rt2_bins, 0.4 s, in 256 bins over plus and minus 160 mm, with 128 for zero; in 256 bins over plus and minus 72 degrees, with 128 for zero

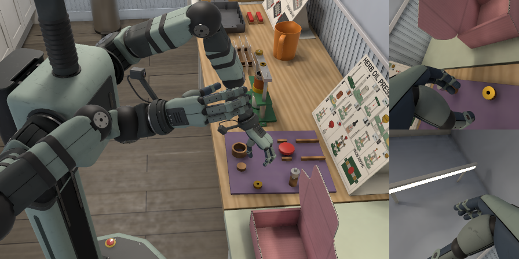R 475 -137 604, 70 70 11, 61 -67 42, 81, tips 13 -10 103, 18 89 104, 3 90 105, -11 90 102. L 517 213 108, 0 1 -100, -94 33 0, 41, tips 12 -13 104, 20 -66 105, 5 -66 105, -8 -34 55. Base. Camera 584 -730 1032, -21 73 -65, 96 27 -1

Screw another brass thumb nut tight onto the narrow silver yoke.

0 128 128 128 128 128 128 0 128 128 128 128 128 128 128 128 128 128 128 128 134 108 107 128 128 120 126 128 128 128 128 128 128 128 128 128 128 128 128 128 128 128
